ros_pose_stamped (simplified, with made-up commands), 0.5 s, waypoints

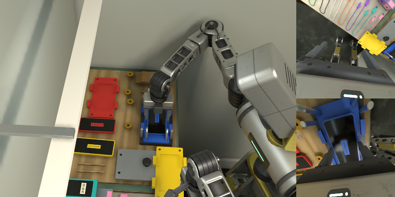R 276 -392 867, -1 0 -100, -94 35 0, 74. L 347 74 1076, 0 0 -100, 0 -100 0, 110. Base. Camera 655 486 2103, -23 -60 -76, -95 31 4
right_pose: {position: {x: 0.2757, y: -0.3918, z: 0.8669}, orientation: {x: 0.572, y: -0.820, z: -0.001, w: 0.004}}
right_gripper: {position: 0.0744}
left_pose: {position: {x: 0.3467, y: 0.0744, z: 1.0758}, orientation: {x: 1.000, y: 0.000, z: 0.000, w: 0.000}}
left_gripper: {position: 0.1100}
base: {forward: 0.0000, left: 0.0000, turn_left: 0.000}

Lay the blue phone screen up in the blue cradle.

right_pose: {position: {x: 0.2758, y: -0.3919, z: 0.8634}, orientation: {x: 0.572, y: -0.820, z: 0.000, w: 0.003}}
right_gripper: {position: 0.0644}
left_pose: {position: {x: 0.3466, y: 0.0746, z: 1.0758}, orientation: {x: 1.000, y: 0.000, z: 0.000, w: 0.000}}
